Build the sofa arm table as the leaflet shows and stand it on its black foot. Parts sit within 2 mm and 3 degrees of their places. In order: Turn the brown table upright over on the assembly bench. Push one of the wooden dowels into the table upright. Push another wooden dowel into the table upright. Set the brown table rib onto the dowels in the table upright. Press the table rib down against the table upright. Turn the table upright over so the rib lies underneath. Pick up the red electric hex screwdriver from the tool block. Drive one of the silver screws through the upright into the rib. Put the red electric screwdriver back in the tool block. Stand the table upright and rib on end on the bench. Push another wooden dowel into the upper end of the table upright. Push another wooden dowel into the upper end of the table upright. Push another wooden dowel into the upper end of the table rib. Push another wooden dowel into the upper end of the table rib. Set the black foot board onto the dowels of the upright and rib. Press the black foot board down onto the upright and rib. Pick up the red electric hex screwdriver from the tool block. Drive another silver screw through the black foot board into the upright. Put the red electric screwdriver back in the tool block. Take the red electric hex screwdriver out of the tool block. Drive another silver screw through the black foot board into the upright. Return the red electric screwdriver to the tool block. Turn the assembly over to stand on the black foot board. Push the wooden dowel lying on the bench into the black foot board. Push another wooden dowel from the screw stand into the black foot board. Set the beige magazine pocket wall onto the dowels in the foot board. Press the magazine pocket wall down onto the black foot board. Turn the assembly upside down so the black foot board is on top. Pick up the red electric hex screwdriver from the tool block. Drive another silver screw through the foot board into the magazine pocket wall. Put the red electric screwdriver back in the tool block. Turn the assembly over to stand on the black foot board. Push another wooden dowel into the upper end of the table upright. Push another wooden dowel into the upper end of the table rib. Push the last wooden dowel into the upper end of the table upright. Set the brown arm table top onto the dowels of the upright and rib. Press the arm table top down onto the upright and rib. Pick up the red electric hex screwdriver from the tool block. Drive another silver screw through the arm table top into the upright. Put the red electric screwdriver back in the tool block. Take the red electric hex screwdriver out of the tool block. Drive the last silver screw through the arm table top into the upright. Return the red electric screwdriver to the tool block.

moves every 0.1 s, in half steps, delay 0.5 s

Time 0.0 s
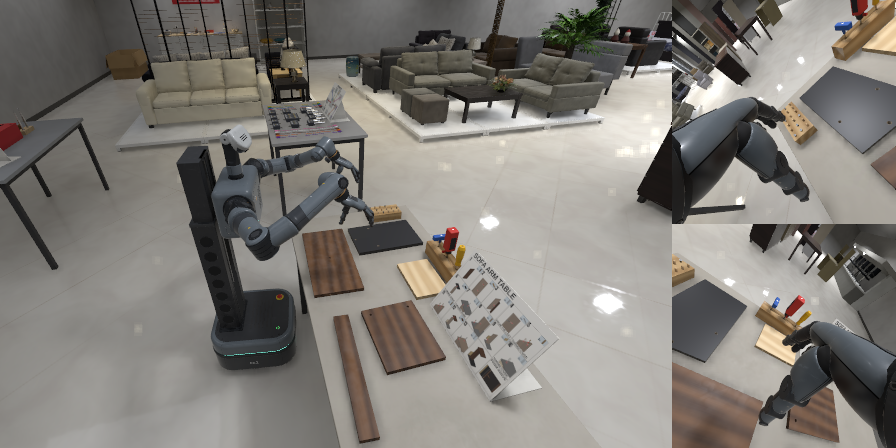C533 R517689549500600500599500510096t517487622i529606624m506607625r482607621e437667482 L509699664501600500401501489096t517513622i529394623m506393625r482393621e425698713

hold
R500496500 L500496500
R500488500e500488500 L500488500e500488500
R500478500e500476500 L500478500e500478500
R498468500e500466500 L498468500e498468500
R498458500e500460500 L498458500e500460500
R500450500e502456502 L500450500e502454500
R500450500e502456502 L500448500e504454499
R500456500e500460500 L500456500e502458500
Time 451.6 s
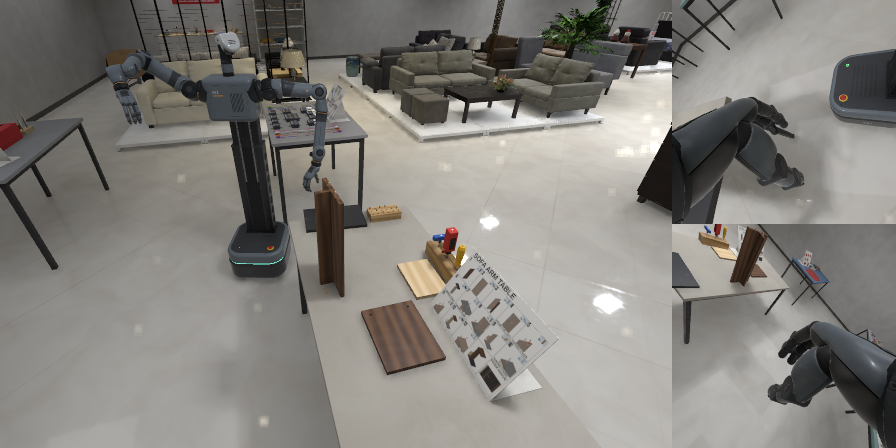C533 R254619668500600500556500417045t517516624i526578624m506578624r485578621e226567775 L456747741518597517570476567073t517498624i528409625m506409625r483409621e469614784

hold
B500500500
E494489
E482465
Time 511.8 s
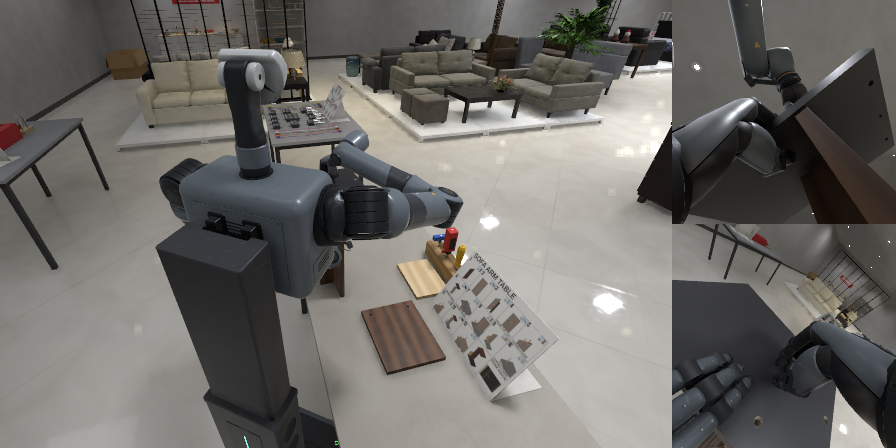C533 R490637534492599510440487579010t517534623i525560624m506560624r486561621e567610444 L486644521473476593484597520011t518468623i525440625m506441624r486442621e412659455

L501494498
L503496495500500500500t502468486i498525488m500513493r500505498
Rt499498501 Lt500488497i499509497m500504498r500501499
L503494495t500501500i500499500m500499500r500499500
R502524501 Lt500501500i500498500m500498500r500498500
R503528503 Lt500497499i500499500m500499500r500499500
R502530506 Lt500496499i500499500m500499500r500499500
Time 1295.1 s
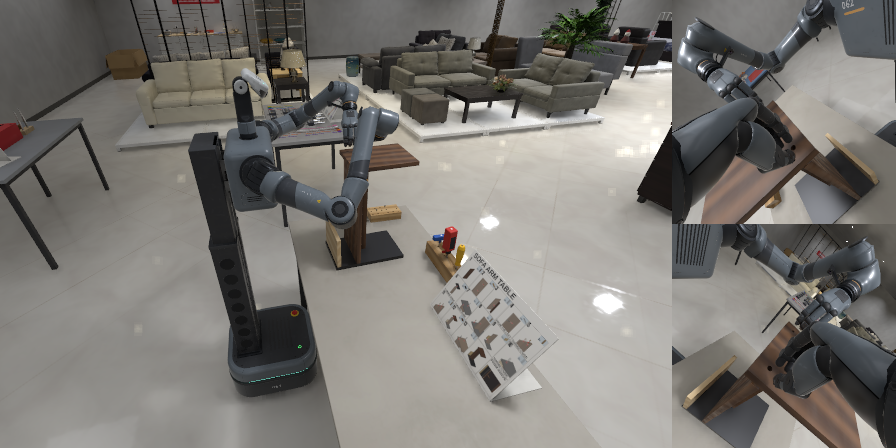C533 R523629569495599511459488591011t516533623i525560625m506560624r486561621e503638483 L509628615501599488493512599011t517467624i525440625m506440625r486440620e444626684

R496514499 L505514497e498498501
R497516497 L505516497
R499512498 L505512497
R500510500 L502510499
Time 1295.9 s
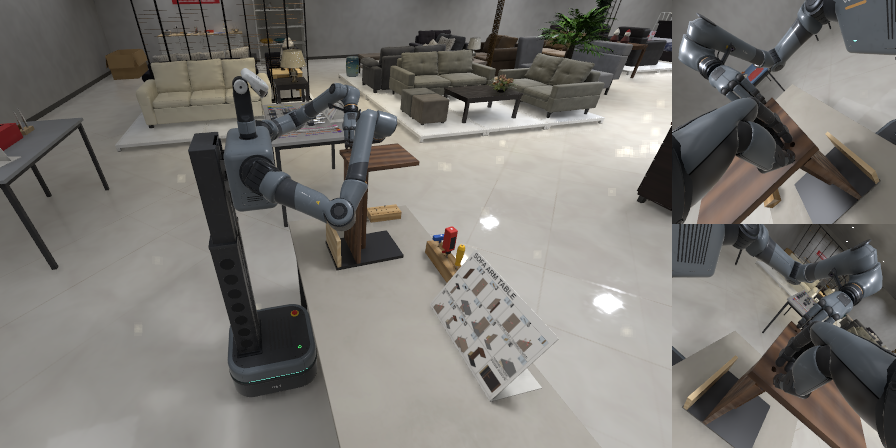C533 R522632569495599511459488591011t516533623i525560625m506560624r486561621e502639482 L510631614501599488492512599011t517467624i525440625m506440625r486440620e444626684

R504510501 L502516499
R504512501 L502518499t501501500
R504514501 L504520499
R506516502t501499501 L504522499
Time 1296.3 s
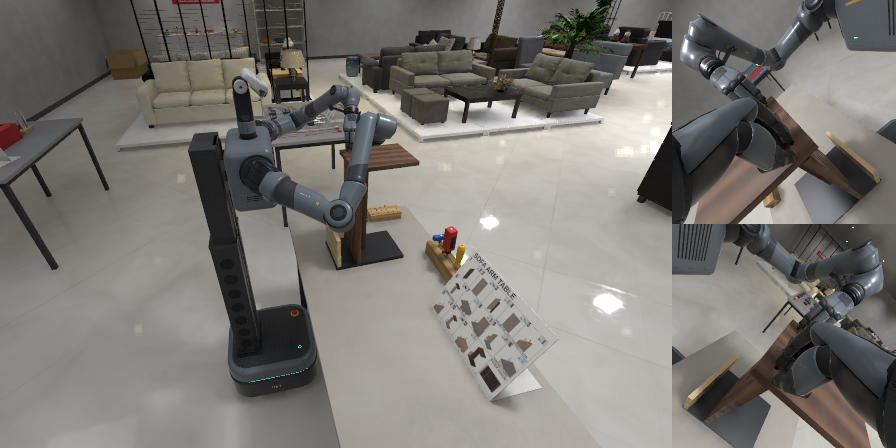C533 R522634569495599511459488590011t516533623i525560625m506560624r486561621e501641482 L511633614501599488492512599010t516466624i525440625m506440625r486440621e444627684

R506518502 L504524499
R506518502 L504526499
R506520502 L504528499t502502501
R505522504 L505530497
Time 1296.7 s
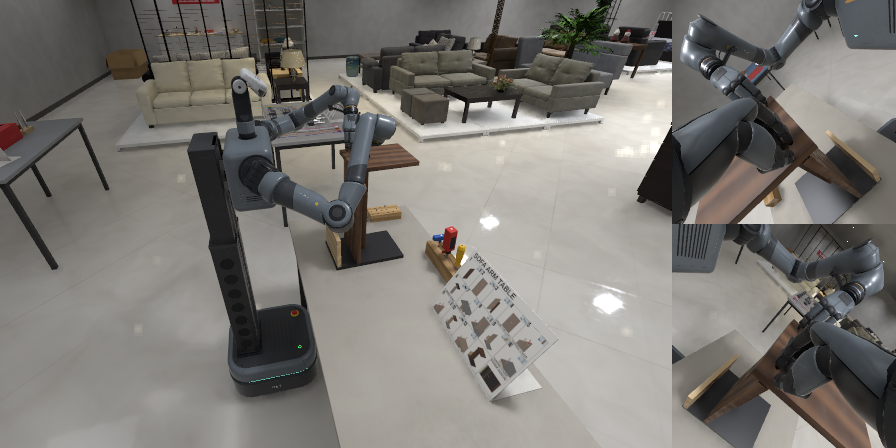C533 R522634569496599511459488590010t516534623i525560625m506560624r486561621e501641482 L511633614502599489492512599010t516466623i525440625m506440625r486440620e444627684

R505524504t501497501 L507530498
R507524504 L507532498
R507526504 L507534498t502503502
Rt501496502
hold
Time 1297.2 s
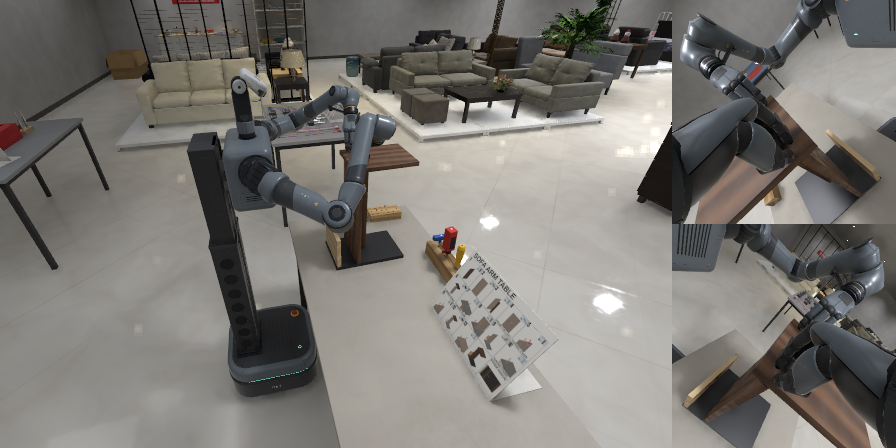C533 R522634569496599511459489591009t516535623i525560625m506560624r486561621e501641481 L511633615502599489492511599009t516465623i525440625m506440625r486440620e444627684

Rt502496502 Lt501504502
Rt502495501
Rt502495501 Lt501505501
hold
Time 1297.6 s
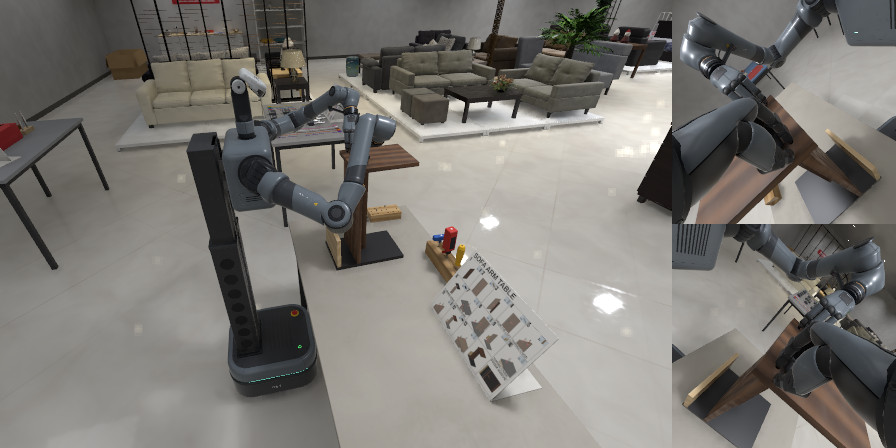C533 R522635569497599511459489591009t516535624i525560625m506560624r486561621e501641481 L511634615503599489492511599009t517465623i525440625m506440625r486440620e444628684

Rt502494501
R508526502 L507534498t502506502
Rt502494502
R508528502 L507536498
hold
R507530504t502493502 L506538500
Lt501506502
R507532504t502492502
Lt501507502
R510534503t502492502 L509538498
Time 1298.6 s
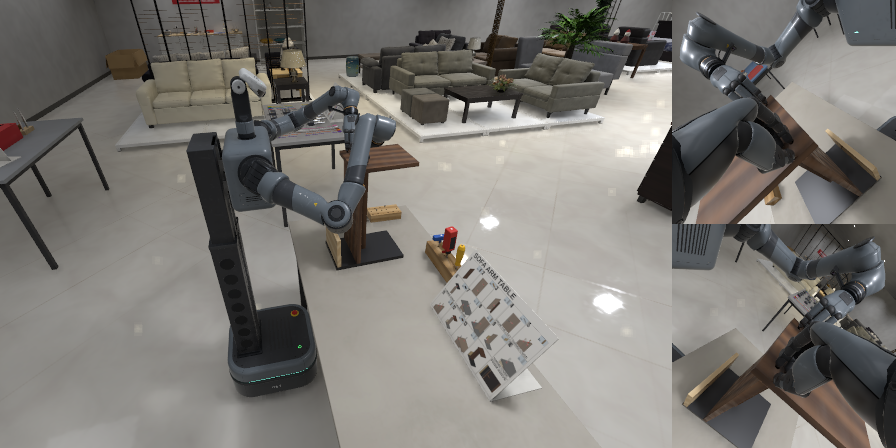C533 R522635569497599511459489591009t517535623i525560625m506560624r486561621e501641481 L511634615503599489492511599009t517466623i525440625m506440625r486440620e444628684

R510536503t502491502 Lt502508502
hold
R509538505
Rt501490502 Lt502508502
Rt501489503
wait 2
Rt501488503 L508540500
R509540505 Lt502508502
L508542500
R511542503t502488502
Rt502487502 L510542501
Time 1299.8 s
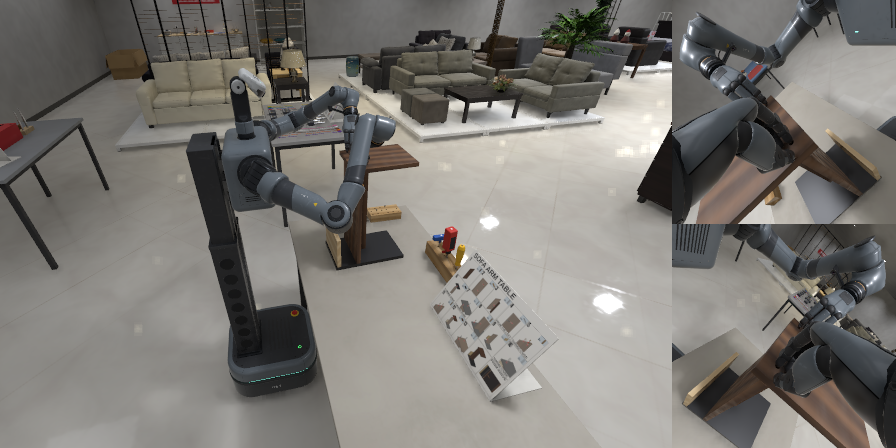C533 R522635569497599511459489591009t517535623i525560625m506560624r486561621e501641482 L511634614503599489492511599010t517466624i525440625m506440625r486440620e444628684

hold
Rt501486503 Lt503509502
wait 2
Rt501486503
Rt501485503
hold
Lt502510502
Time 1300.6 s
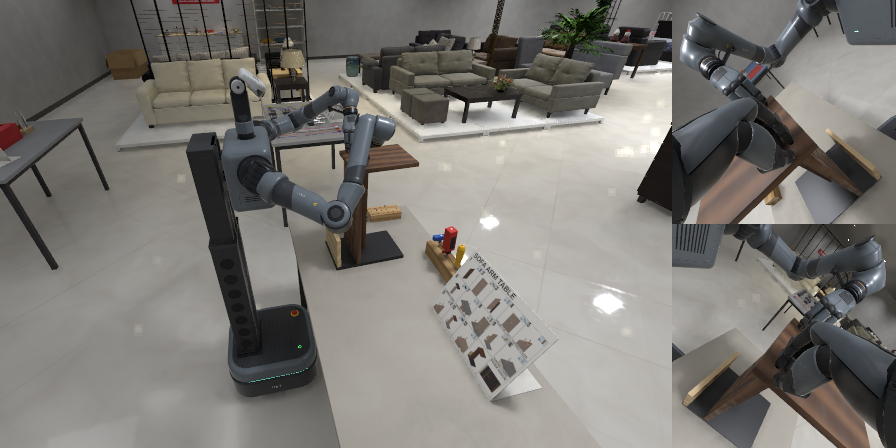C533 R522635569497599511459489591009t517534623i525560625m506560624r486561621e501641482 L511634614503599489492511599009t517466623i525440625m506440625r486440620e444628684

Rt500485504
Rt500484504
hold
R511542503
R511538503 L508536500
R510532501t500484502 L508528500t501511503
R508524500 L506520502
R505516497 L504512501
R503508497 L502506501t501511503
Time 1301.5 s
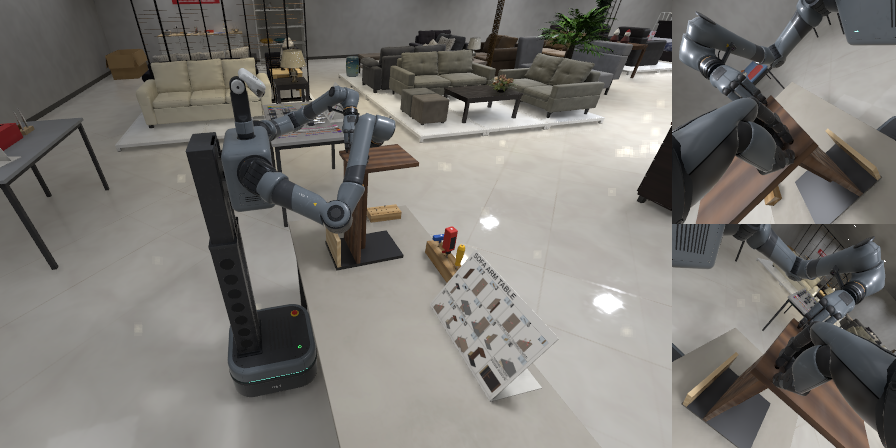C533 R522635569497599511459489591009t517534624i525560625m506560624r486561621e501641482 L511634614503599489492511599010t517466623i525440625m506440625r486440620e444628684

R501502496t499485501 L498498501
R499484498t499497499 L498486501t500509502
R496466499t500510498 L498470501t499500500
R496460501t500513498 L498460501t499493498
